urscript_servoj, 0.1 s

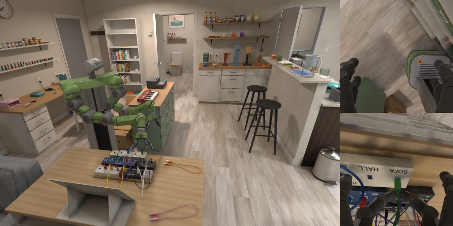R joints -40 43 33 25 15 -116 23, 619 123 862, 34 -25 -91, 61 79 1, 126, tips 18 -84 142, 18 82 143, -18 12 145, -18 -7 143. L joints 34 -40 96 61 72 -161 128, 362 386 861, 0 0 -100, 0 -100 0, 126, tips 18 74 147, 18 -74 147, -18 -74 147, -18 74 147. Torso joints 611. Base. Camera 1777 -420 1775, -73 53 -43, 60 80 -4
servoj([-0.6990, 0.7469, 0.5776, 0.4398, 0.2533, -2.0207, 0.4010]) # right
rq_move(0) # right
set_thumb([0.018, -0.084, 0.142]) # right
set_index([0.018, 0.082, 0.143]) # right
set_middle([-0.018, 0.012, 0.145]) # right
set_ring([-0.018, -0.007, 0.143]) # right
servoj([0.5869, -0.7044, 1.6802, 1.0734, 1.2527, -2.8155, 2.2363]) # left
rq_move(0) # left
set_thumb([0.018, 0.074, 0.147]) # left
set_index([0.018, -0.074, 0.147]) # left
set_middle([-0.018, -0.074, 0.147]) # left
set_ring([-0.018, 0.074, 0.147]) # left
set_torso([0.611])
set_base([0.000, 0.000, 0.0000])

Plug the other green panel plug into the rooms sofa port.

servoj([-0.6956, 0.7545, 0.5483, 0.4314, 0.2475, -1.9913, 0.3911]) # right
rq_move(1) # right
set_middle([-0.018, -0.005, 0.138]) # right
set_ring([-0.018, 0.008, 0.135]) # right
servoj([0.5849, -0.6970, 1.6800, 1.0647, 1.2522, -2.8158, 2.2381]) # left
set_base([0.000, 0.000, -0.0001])
